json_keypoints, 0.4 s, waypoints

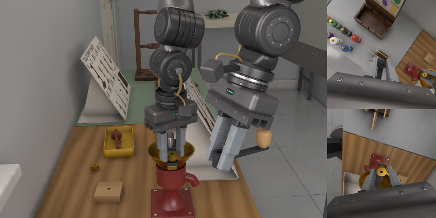R 489 40 192, 0 0 -100, 95 30 0, 34. L 477 296 316, 35 7 -94, 19 -98 0, 23. Base. Camera 683 793 618, -21 -90 -38, -97 24 -3
{"right": {"points": [489.0, 40.2, 311.6, 463.5, 31.8, 191.6, 514.8, 48.2, 191.7]}, "left": {"points": [435.9, 288.2, 428.8, 481.5, 274.9, 316.5, 473.2, 317.4, 316.4]}, "base": [0.0, 0.0, 0.000]}

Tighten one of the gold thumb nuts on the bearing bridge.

{"right": {"points": [489.1, 40.4, 311.5, 480.8, 35.1, 191.5, 498.0, 45.3, 191.5]}, "left": {"points": [436.0, 288.4, 429.2, 479.3, 286.5, 316.9, 475.4, 306.1, 316.8]}}
